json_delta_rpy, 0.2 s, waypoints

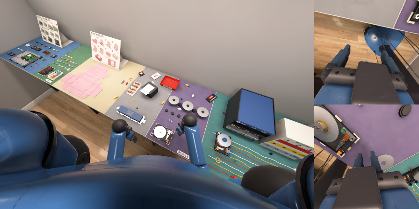R 345 -131 72, 0 1 -100, 60 -80 -1, 25. L 261 229 74, 0 0 -100, -33 -94 0, 94. Base. Camera 98 10 821, 52 7 -85, 14 -99 0

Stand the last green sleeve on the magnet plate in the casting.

{"right": {"position": {"x": -3.0, "y": -50.9, "z": 0.0}, "rotation": {"roll": -0.4, "pitch": 0.4, "yaw": 3.3}}, "left": {"position": {"x": 0.1, "y": 0.1, "z": 0.6}, "rotation": {"roll": 0.2, "pitch": -0.2, "yaw": -0.3}}, "base": {"forward": 0.6, "left": 0.2, "turn_left": 0.0}}
